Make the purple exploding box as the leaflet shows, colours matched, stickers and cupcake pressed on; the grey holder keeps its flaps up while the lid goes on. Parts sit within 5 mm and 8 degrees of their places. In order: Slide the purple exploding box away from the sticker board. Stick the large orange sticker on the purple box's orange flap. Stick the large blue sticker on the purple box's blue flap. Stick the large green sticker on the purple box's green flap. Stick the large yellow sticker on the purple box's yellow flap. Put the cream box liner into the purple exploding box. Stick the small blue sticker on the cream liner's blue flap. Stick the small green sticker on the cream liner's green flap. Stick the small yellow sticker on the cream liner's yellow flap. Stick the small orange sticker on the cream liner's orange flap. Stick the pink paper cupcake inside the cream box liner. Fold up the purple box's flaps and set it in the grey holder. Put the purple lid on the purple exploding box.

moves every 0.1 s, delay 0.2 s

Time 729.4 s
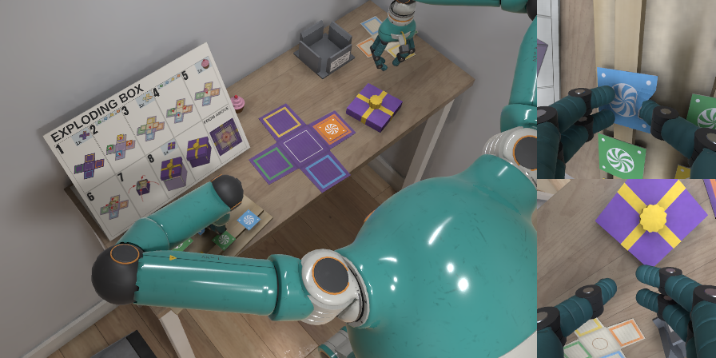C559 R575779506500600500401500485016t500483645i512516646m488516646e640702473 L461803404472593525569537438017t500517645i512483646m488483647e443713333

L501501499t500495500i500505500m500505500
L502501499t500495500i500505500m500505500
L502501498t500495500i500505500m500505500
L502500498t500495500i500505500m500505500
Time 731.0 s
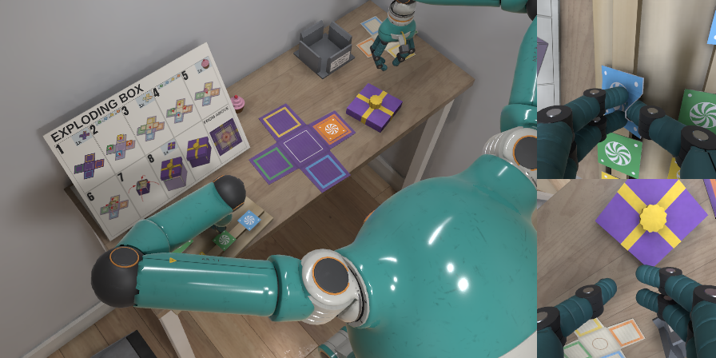C559 R575779506500600500401500485016t500483645i512516646m488516646e640702473 L462801403472593525569537438000t500507645i512493646m488494646e443713332

hold
hold
L500497500
L500495500
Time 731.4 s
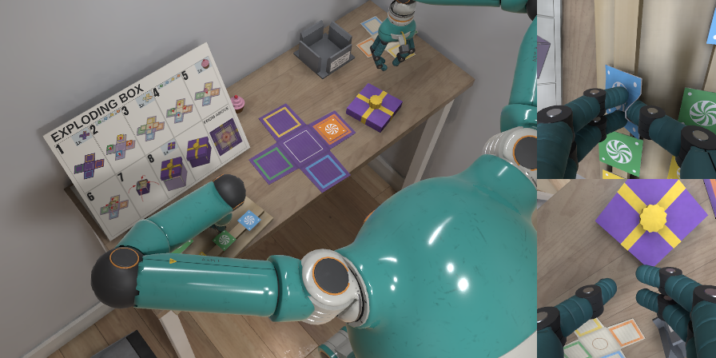C559 R575779506500600500401500485016t500483645i512516646m488516646e640702473 L462800403472593525569537438000t500507645i512493646m488494646e443712331

L500492500
L500489500
L500486500
L500484500
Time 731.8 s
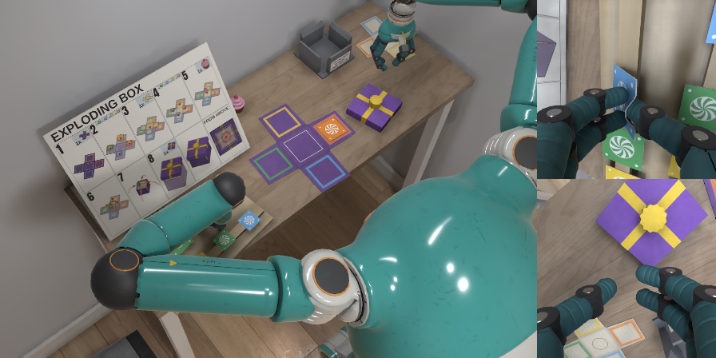C559 R575779506500600500401500485016t500483645i512516646m488516646e640702473 L462797403472593525569537438000t500507645i512493646m488494646e443712330

L500483500
L503483502
L519491510500502501500e501491520
L536500520501504501500e502491545
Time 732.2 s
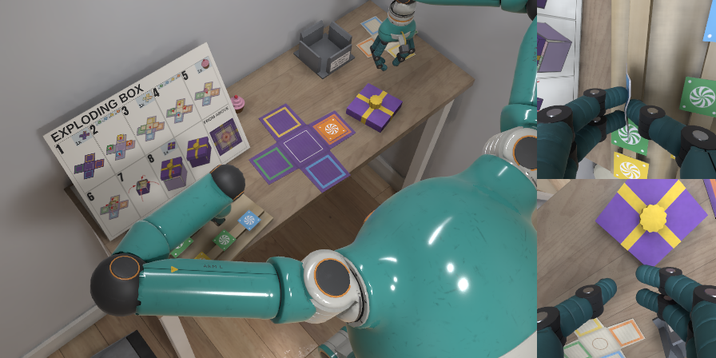C559 R575779506500600500401500485016t500483645i512516646m488516646e640702473 L463790403472593525569537438000t500507645i512493646m488494646e444710328

L544504526501505501500e505493558
L545504527501505501500e510496562
L545502527501504501500e514497561
L546502527501504500500e520496559
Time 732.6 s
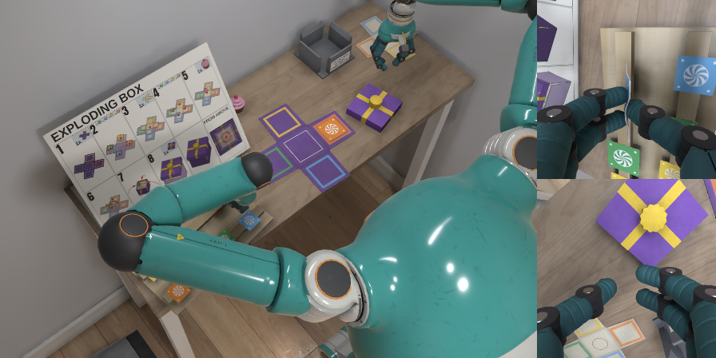C559 R575779506500600500401500485016t500483645i512516646m488516646e640702473 L478790412472592527565539435000t500507645i512493646m488494646e445706344

L547502527501504500500
L546501526501504500500
L546501526501505500500
L546501527501505501500e534500545
